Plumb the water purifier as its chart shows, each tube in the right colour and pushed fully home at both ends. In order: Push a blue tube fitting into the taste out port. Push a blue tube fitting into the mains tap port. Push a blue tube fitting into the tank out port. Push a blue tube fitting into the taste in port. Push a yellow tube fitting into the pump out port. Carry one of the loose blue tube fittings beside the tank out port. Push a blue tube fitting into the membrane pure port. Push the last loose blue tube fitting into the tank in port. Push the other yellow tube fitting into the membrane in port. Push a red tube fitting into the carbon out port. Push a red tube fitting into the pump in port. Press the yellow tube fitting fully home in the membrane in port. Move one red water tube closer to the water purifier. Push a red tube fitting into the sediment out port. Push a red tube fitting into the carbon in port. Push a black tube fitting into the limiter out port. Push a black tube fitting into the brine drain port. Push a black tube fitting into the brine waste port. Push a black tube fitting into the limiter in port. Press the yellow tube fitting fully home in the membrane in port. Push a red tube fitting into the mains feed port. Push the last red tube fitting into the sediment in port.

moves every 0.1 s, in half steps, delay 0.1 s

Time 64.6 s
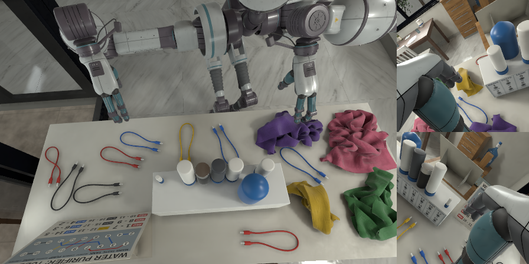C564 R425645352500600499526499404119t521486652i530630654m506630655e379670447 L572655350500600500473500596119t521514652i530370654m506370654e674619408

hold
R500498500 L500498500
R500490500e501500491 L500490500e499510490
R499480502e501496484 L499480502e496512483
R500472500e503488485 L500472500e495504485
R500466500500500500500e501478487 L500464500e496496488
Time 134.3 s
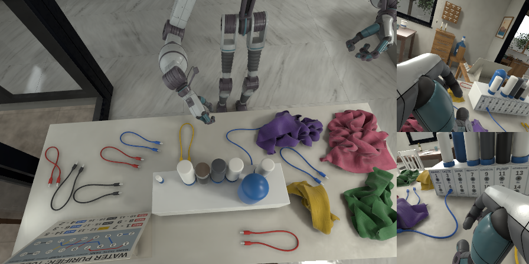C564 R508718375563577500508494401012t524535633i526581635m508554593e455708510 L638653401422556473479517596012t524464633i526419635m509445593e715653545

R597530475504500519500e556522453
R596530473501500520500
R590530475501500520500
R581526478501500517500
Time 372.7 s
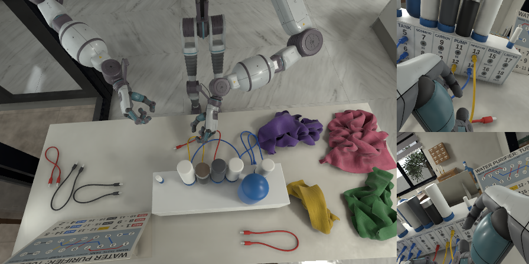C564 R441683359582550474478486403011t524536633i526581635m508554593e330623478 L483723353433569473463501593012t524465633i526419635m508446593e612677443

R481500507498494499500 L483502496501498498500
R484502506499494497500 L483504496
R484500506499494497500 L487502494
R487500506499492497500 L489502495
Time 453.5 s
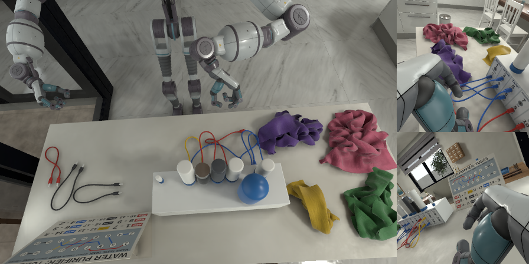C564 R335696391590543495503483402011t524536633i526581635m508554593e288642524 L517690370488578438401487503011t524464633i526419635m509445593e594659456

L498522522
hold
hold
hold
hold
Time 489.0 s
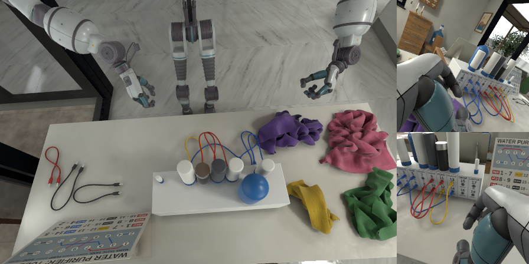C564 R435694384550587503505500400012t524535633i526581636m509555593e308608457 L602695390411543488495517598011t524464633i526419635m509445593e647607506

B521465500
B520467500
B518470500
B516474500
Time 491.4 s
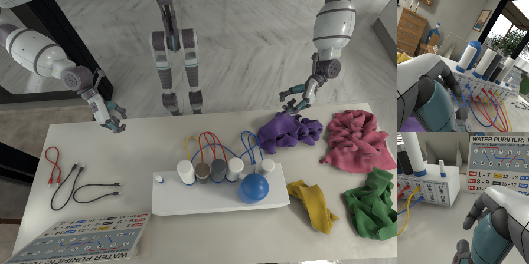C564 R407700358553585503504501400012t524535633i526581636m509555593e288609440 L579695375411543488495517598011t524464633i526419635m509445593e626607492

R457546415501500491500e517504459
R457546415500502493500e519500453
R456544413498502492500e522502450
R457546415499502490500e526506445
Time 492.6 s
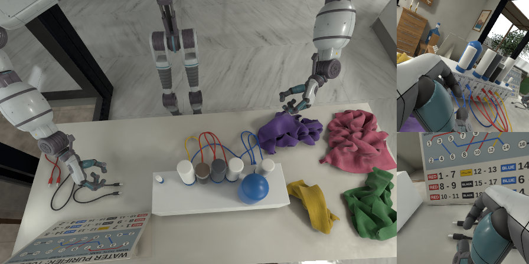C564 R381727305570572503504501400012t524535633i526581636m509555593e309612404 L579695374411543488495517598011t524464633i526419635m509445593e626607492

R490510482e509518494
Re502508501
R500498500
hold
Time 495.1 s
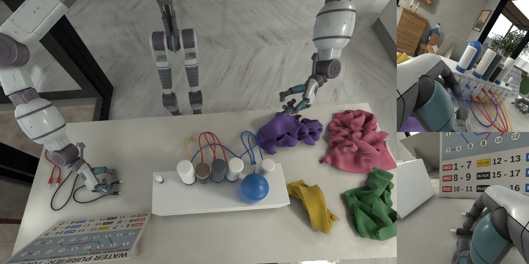C564 R389741304571570507520489403010t526537633i526581636m509555593e317628399 L579696375411543488495517598011t524464633i526419635m509445593e626607491

R498512503514500504500t497497501
R498510503508500503500m500499501
Rt497497501
hold
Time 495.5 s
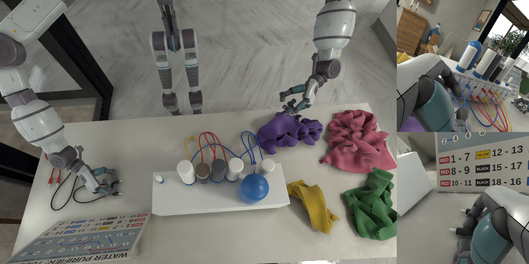C564 R389741304569571514521499402011t525537633i526581635m509555592e321623394 L580696375411543488495517598011t524464633i526419635m509445593e626607491

R497510505t497497501
Rt498499501i500499501
R496510502t499503501i500496501m500500501
R497510501e496514507
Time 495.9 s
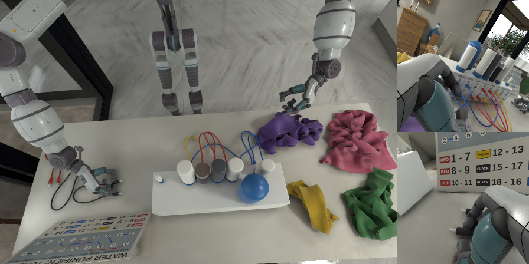C564 R389741304569571515521500402011t525536633i526581635m509554592e321623394 L580696375411543488495517598011t524464633i526419635m509445593e626607491

R498510499t499503500i500499500e495516508
R498510496t499503500e497516505
R499508494
R499508494t499503500
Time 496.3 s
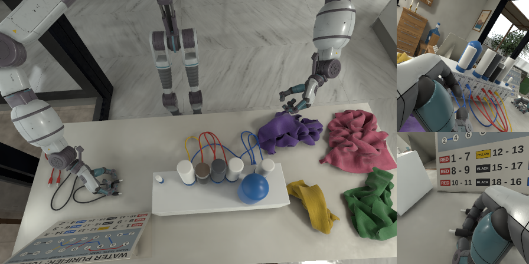C564 R389741304569571515522500402007t525539633i526578636m509554592e320625395 L580696375411543488495517598011t524464633i526419635m509445593e626607492

Rt499503500i500501500
Rt499503500
Rt499503500
Rt499503500
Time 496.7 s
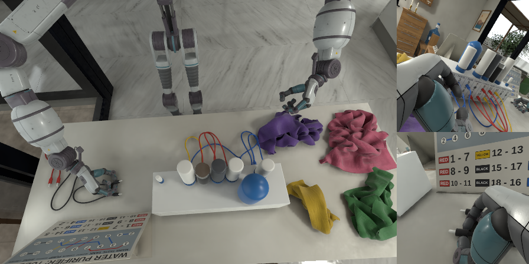C564 R389741304569571515521500402004t526542633i526579635m509554592e320625395 L580695375411543488495517598011t524464633i526419635m509445593e626608492

hold
Rt499503500
hold
Rt498503500
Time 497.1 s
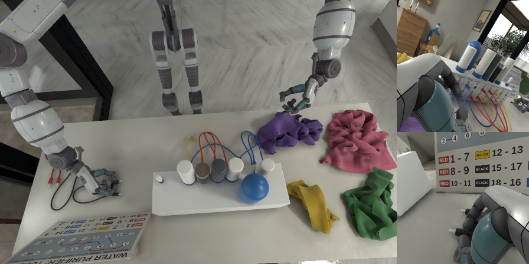C564 R389741304569571514521500402002t526544633i526579635m509554591e320625395 L580695375411543488495517598011t524464633i526419635m509445593e626608492

R499506497
R500506496t499503500
R501506491t499502498i501495498m500501501
Rt500510493i502487494m500501498
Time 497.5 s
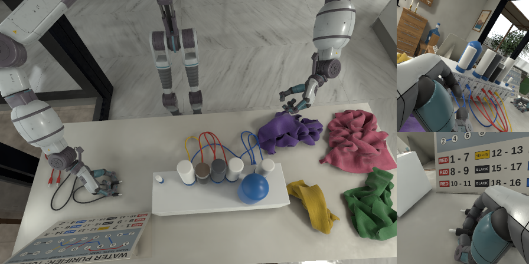C564 R389741303569571514521500402000t525546634i526579636m509554592e320625395 L579695375411543488495517598011t524464633i526419635m509445593e626608492

Rt502518489i504480490m500500496
Rt503519489i504480490m500500496
Rm500500496
Rt502520489m500500496
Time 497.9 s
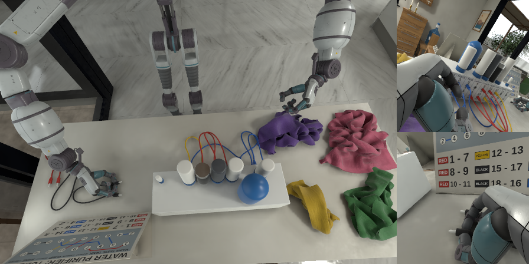C564 R389741302569571515521500402000t525547633i530576635m509554588e321625394 L580695375411543488495517598011t524464633i526419635m509445593e626608492

Rt502520488i499480489m500500496
Rt502521488m500500496
hold
Rt502521487m500500496
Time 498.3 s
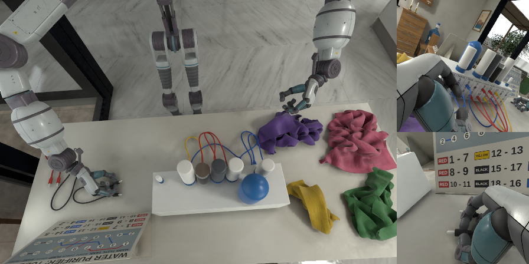C564 R389741302569571515521500402000t525547633i533575635m509555582e321625394 L579695375411543488495517598011t524464633i526419635m509445593e626608492

hold
hold
Rm500501499
hold
hold
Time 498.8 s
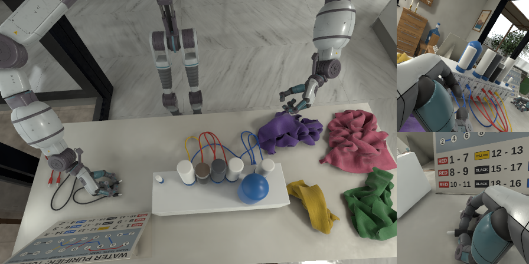C564 R389741302569571515521500402000t525547633i533575635m509555579e321625394 L579695375411543488495517598011t524464633i526419635m509445593e626608492

hold
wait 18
R501490503
R503474507500504500500
R513464513500512500500t504520488i497482490
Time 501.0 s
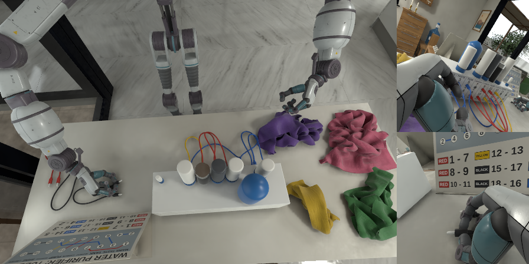C564 R389741302569571515521500402000t524547634i533575635m509555579e321624394 L579696375411543488495517598011t524464633i526419635m509445593e626608492

R523466524499520502500t504516490i496486492m500501499
R528478530499524502500t504514492i497487494
R529492528501526503500t505516491i500485492
R528498527501524503500t505519489i503482490
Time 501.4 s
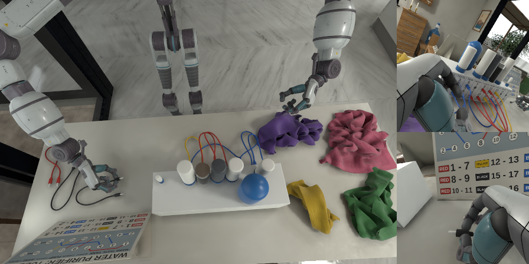C564 R393734306570572505508500400000t523548633i527575635m509556578e312622403 L579695375411543488495517598011t524464633i526419635m509445593e626608492

R524498525500520500500t504521487i503480488m500500501
R519496522500518500500t504521487
R519496519499518502500i500480488e486568562
R520496517499520502500e493564555
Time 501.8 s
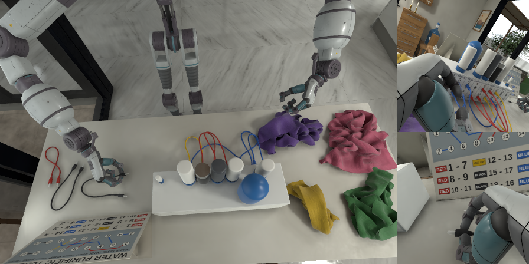C564 R399733311568573494491501400000t524548633i531575635m509556579e305638419 L579695375411543488495517598011t524464633i526419635m509445593e626608492

R522498521499522502500
R526500526499524502500
R529498528499528502500
R536496533501532503500
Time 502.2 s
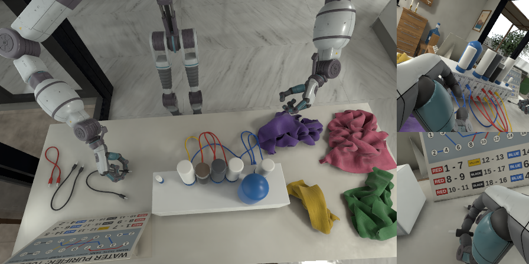C564 R404732315565574483475500403000t523548633i528575635m509556579e305651430 L579695375411543488495517598011t524464633i526419635m509445593e626607492

R543496537501536503500
R546496539501538503500e529560518
R548496540501538503500e533558507
R549496539502536504500
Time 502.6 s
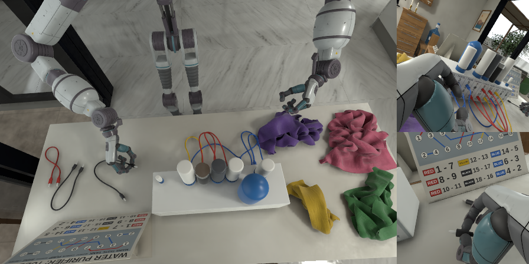C564 R411731322557576468450500413000t523548633i528575635m509556579e310663434 L579695375411543488495517598011t524464633i526419635m509445593e626607492

R548498540502536504500
R550494537502538504500
R550498537502538504500t504520488
R553500532502538504500e581568481
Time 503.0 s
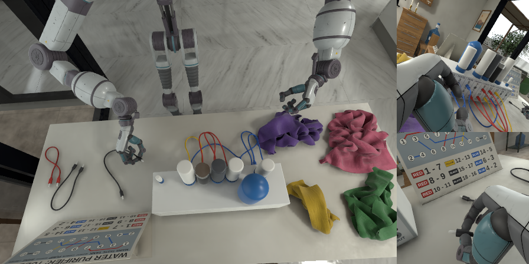C564 R419730329546577456431500428000t523548633i528575635m509556579e318673435 L579695375411543488495517598011t524464633i526419635m509445593e626608492

R555502526505538503500e590566475
R558500521505538503500e598566473
R559504516505538503500e607564474
R560504510502538504500e614558471
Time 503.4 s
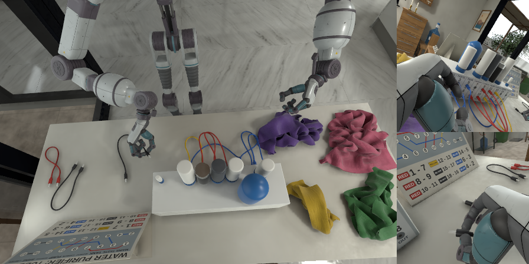C564 R430729335530579446412501453000t523548633i528575635m509556579e341690430 L579696375411543488495517598011t524464633i526419635m509445593e626607492

R563506502502536504500
R566508497505536503500e632554480
R565508487505536503500e645554493
R559510471503532502500e645546500
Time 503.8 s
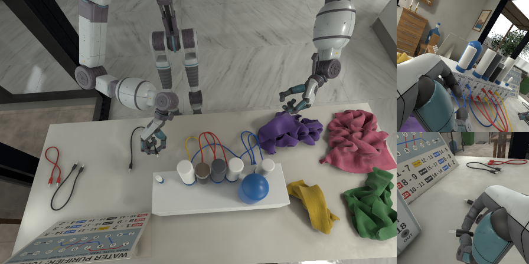C564 R439730335515580442403500475000t523548633i528575635m509556579e359699427 L579695375411543488495517598011t524464633i526419635m509445593e626607492

R551514457503526502500t503520488i503479487e634534503
R534514451502516501500e594516494
R519512455
R508504469
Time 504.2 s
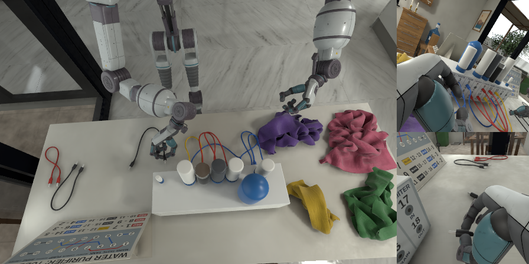C564 R448733328503582443400500494000t523548633i529575635m509556579e385706427 L580696375411543488495517598011t524464633i526419635m509445593e626607492

hold
Rt502519489i501480488
Rt501515492i501484491m500500499
Rt501511494i499488494m500500498
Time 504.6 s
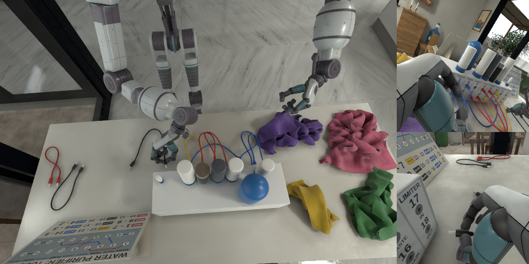C564 R449734324503582443400500494000t523548633i530575635m509556579e387706426 L579695375411543488495517598011t524464633i526419635m509445593e626607492

Rt502508496i497492496
Ri499491495
Rm500500501
hold
